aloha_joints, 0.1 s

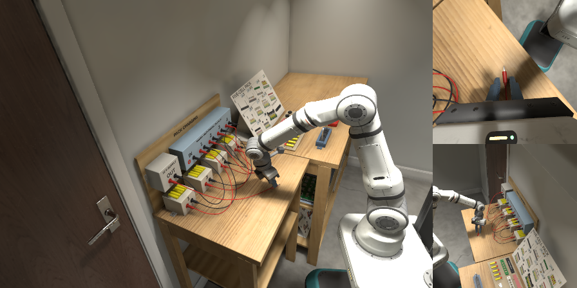R joints 18 16 114 -17 63 139, 430 -182 33, -28 -19 -94, -54 84 0, 21. Torso joints 361. Base. Camera 454 681 821, 18 -81 -55, -98 -14 -12
[0.313, 0.285, 1.992, -0.302, 1.106, 2.427, 0.19, 0.361, 0.000, 0.000, 0.000]

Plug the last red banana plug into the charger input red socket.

[0.322, 0.298, 2.019, -0.311, 1.065, 2.434, 0.19, 0.361, 0.000, 0.000, 0.000]
